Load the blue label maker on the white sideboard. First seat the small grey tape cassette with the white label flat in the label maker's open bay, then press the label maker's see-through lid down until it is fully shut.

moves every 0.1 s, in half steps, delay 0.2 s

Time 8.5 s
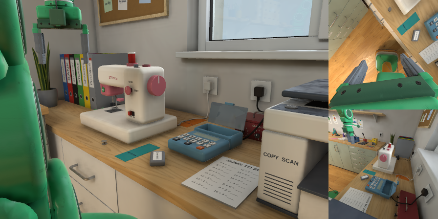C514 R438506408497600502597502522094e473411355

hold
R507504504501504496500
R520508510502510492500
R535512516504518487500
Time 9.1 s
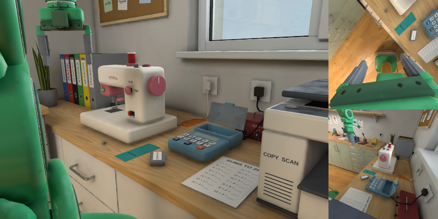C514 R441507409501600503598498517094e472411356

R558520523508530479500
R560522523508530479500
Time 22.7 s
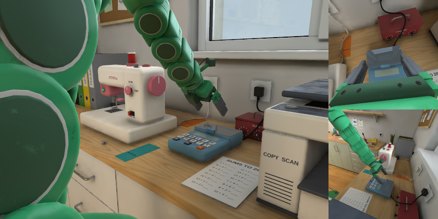C514 R540547452550573547568500427094e480449388

R485478487500500500500
hold
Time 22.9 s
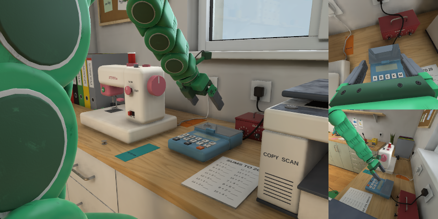C514 R536543448550573546568500427094e478443384

hold
hold
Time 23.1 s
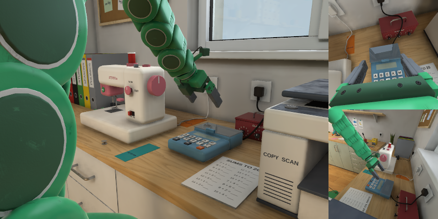C514 R535541447550573547568500427094e478440381

hold
hold
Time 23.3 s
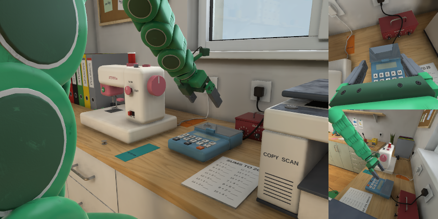C514 R535541447550573546568500427094e478440381

hold
hold
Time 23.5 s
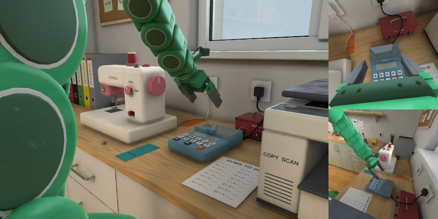C514 R535541447550573546568500427094e478440381

hold
hold
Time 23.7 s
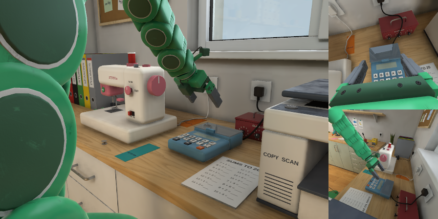C514 R535541447550573546568500427094e478440381

hold
hold
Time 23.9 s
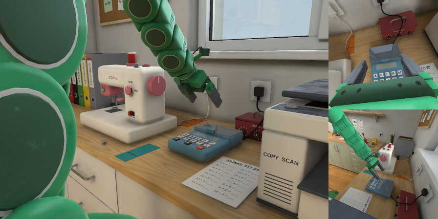C514 R535541447550573546568500427094e478440381

hold
hold
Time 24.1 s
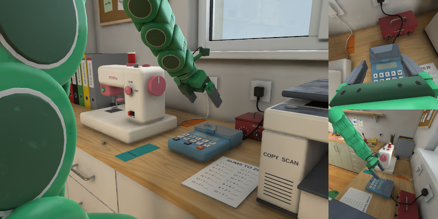C514 R535541447550573546568500427094e478440381

done
